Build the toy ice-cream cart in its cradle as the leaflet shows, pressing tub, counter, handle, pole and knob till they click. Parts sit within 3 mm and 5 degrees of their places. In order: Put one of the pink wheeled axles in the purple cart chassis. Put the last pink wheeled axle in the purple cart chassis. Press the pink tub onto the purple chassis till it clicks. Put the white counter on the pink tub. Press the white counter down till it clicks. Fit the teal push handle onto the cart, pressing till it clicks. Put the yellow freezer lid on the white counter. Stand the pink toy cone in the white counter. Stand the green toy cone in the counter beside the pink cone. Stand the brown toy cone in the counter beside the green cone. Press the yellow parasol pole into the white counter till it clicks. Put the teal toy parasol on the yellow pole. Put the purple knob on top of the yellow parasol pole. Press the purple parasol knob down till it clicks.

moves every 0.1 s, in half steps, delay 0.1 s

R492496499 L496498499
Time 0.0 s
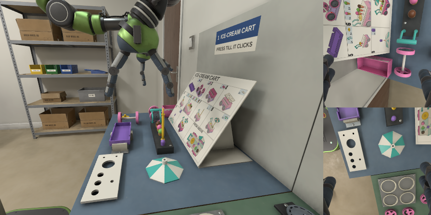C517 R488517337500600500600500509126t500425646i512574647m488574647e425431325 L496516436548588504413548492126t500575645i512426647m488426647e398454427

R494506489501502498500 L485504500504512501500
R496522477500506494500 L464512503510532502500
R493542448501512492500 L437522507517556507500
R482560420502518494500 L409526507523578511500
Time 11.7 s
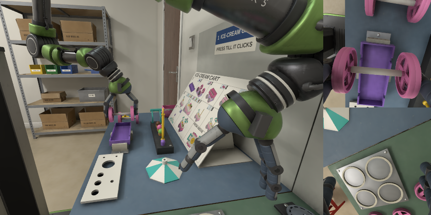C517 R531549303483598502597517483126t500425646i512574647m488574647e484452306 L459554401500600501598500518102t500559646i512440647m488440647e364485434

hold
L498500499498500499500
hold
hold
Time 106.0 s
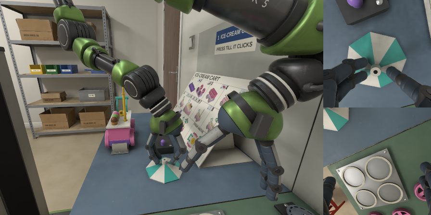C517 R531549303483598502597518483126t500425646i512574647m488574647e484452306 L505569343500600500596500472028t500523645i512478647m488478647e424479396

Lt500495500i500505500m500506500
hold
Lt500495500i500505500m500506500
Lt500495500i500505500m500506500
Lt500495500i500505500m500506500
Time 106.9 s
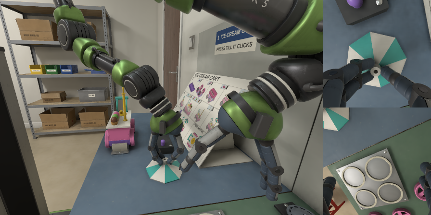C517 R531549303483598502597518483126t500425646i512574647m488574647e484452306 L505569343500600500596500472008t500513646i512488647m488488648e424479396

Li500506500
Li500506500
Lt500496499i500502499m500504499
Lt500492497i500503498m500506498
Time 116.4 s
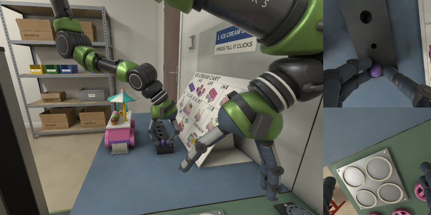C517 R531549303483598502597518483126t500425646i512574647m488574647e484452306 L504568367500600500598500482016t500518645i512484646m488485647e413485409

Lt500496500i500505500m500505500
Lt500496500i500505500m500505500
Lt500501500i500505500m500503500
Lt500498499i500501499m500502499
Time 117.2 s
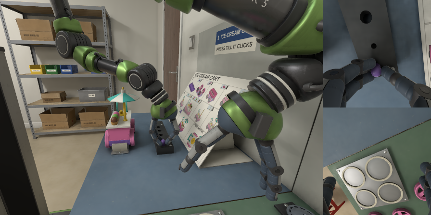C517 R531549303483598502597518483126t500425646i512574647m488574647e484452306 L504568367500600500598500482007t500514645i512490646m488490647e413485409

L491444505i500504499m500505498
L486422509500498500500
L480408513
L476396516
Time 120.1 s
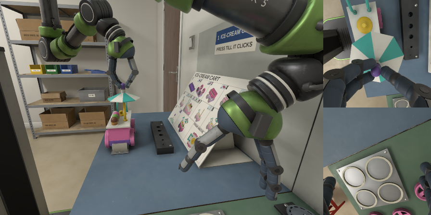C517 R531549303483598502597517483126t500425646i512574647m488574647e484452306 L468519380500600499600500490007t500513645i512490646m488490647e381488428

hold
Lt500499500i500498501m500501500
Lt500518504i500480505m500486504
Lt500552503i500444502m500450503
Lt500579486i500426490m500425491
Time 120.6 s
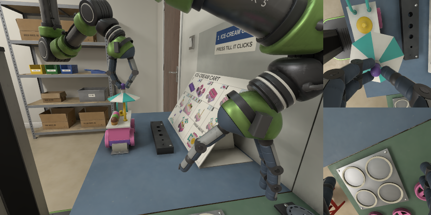C517 R531549303483598502597517483126t500425646i512574647m488574647e484452306 L468519380500600499600500490014t500517646i512485648m488487648e381488428

L497500501i500438483m500434484
Li500463483m500459483
Lt500518487i500478487m500478487
Li500486491m500485490
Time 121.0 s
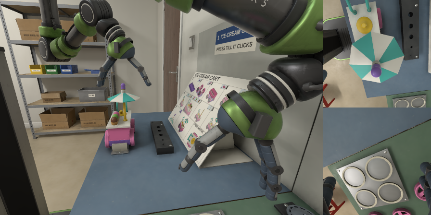C517 R531549303483598502597517483126t500425646i512574647m488574647e484452306 L468519380500600499600500490126t500593635i512411638m488412639e381488428

Li500493494m500491493
L497510501t500503498
L496530500
L495552502
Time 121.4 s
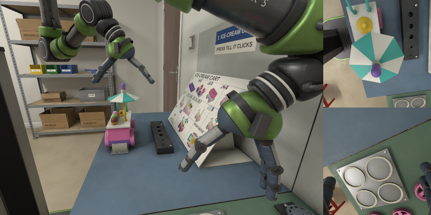C517 R531549303483598502597517483126t500425646i512574647m488574647e484452306 L468520380500600499600500490126t500602627i512399630m488398629e381488428

L496568500i500499499
L496574500
L496574500
L497562501
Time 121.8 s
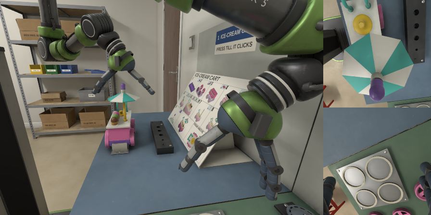C517 R531549303483598502597517483126t500425646i512574647m488574647e484452306 L467531380500600500600500490126t500603627i512398629m488398629e379488429

L497544501
L497528501
L497518501
L497514501
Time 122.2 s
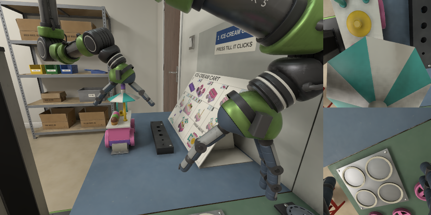C517 R531549303483598502597517483126t500425646i512574647m488574647e484452306 L467540380500600500600500490126t500603627i512398629m488398629e378488430

L497516501
L497520503
L497524503502500501500
hold
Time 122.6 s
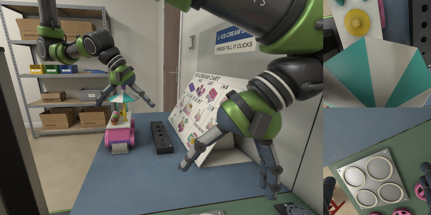C517 R530549303483598502597517483126t500425646i512574647m488574647e484452306 L468541379501600499600499490126t500603627i512398629m488398629e378488430

L494524504
hold
hold
L494498504
L494470504
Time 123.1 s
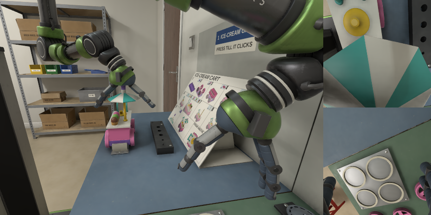C517 R530549303483598502597517483126t500425646i512574647m488574647e484452306 L468542379502600499600498490126t500603627i512398629m488398629e378488430

L497436503
L497404501
L496390500
L494390504
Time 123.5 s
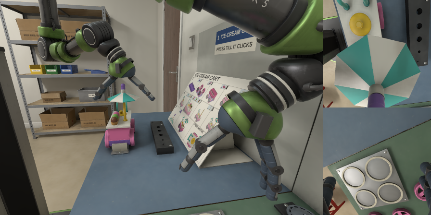C517 R531549303482598502597518483126t500425646i512574647m488574647e484452306 L468532380501600500600499490126t500603627i512398629m488398629e378488430

L492404520500496500500
L492418542500488500500
L486436578499476502500
L480450610501468503500
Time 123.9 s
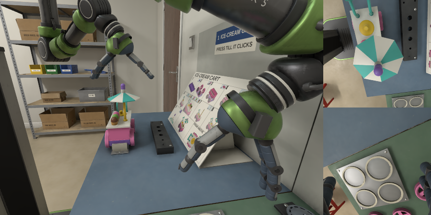C517 R530549303483598502597518483126t500425646i512574647m488574647e484452306 L467514383501600500600499493126t500603627i512398629m488398629e380488428

L474460630502464501500
L474464630502464501500
L479470608500468500500
L484478580502476501500
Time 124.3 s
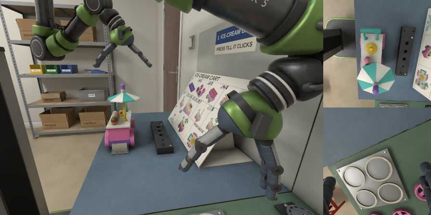C517 R531549303483598502597518483126t500425646i512574647m488574647e484452306 L463506404500600499599500514126t500603627i512398629m488398629e372487428

L491488544
L494494519503494499500
L498498506
L497500501
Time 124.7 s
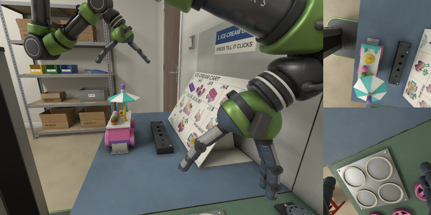C517 R530549303483598502597517483126t500425646i512574647m488574647e484452306 L462503414500600500597500525126t500603627i512398629m488398629e369486426

hold
hold
hold
hold
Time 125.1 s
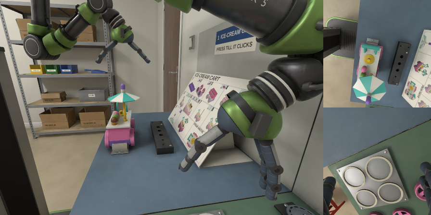C517 R531549303483598502597517483126t500425646i512574647m488574647e484452306 L461503414500600500597500525126t500603627i512398629m488398629e369486426

hold
hold
hold
hold
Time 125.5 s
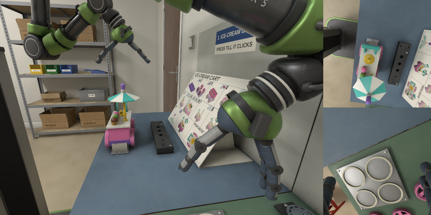C517 R531549303483598502597518483126t500425646i512574647m488574647e484452306 L462503414500600500597500525126t500603627i512398629m488398629e369486426

done
